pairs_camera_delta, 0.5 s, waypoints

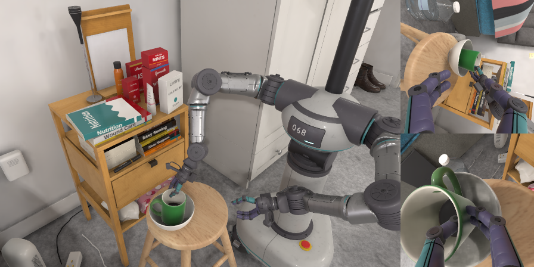R -96 202 962, -52 84 15, -24 -32 92, 0, tips 0 -4 95, 8 3 95, -8 6 97. L 110 220 846, -93 21 31, -35 -79 -51, 40, tips 0 26 96, 8 -25 97, -8 -25 97. Camera 1270, 2 -81 -58

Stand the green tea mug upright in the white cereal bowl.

R: position x=+0 y=+8 z=+6 rotation rx=-0.3 ry=+0.0 rz=+0.0 thumb thumb_x=+0 thumb_y=+30 thumb_z=-32 index index_x=+0 index_y=-24 index_z=-18 middle middle_x=+0 middle_y=-31 middle_z=-25 | L: position x=+0 y=-1 z=-1 rotation rx=-0.5 ry=+0.0 rz=+0.2 grip=+1 thumb thumb_x=+0 thumb_y=+0 thumb_z=+0 index index_x=+0 index_y=+0 index_z=+0 middle middle_x=+0 middle_y=+0 middle_z=+0
